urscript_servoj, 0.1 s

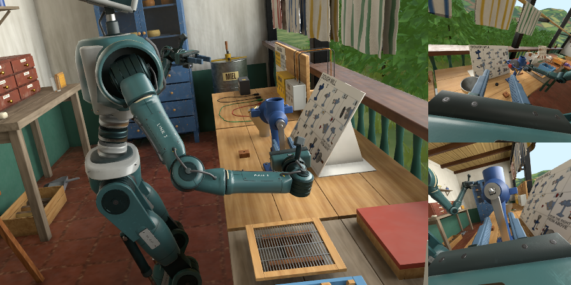R joints 16 31 -6 63 -46 89 -102, 471 -243 141, 19 96 21, 98 -20 3, 37. L joints 5 30 45 121 -74 90 -37, 380 328 354, 59 -79 -15, -80 -60 0, 43. Torso joints 439. Base. Camera 21 -1304 560, 20 92 -33, 96 -25 -11
servoj([0.2830, 0.5430, -0.1071, 1.1070, -0.7956, 1.5620, -1.7748]) # right
rq_move(168) # right
servoj([0.0807, 0.5303, 0.7850, 2.1075, -1.2938, 1.5722, -0.6383]) # left
rq_move(155) # left
set_torso([0.439])
set_base([0.000, 0.000, 0.0000])

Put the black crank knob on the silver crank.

servoj([0.2832, 0.5452, -0.1062, 1.1047, -0.7952, 1.5645, -1.7746]) # right
set_base([0.000, 0.000, -0.0004])
